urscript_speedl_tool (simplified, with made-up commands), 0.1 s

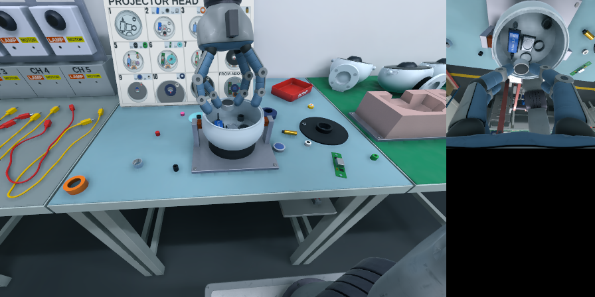R 12 171 319, 8 95 -30, 97 0 26, 23, tips 19 -18 147, 18 21 148, -18 46 147, -18 -46 147. Base. Head -4 43. Camera 1071, 0 68 73, 100 0 0

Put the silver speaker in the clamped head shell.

speedl(in_tool([-0.033, 0.043, 0.071, 0.01, 0.00, 0.05]), a=5)
rq_move(237)
set_thumb([0.000, 0.000, 0.000])
set_index([0.000, 0.000, 0.000])
set_middle([0.000, 0.000, 0.000])
set_ring([0.000, 0.000, 0.000])
set_base([0.000, 0.000, 0.00])
set_head([0.00, 0.00])
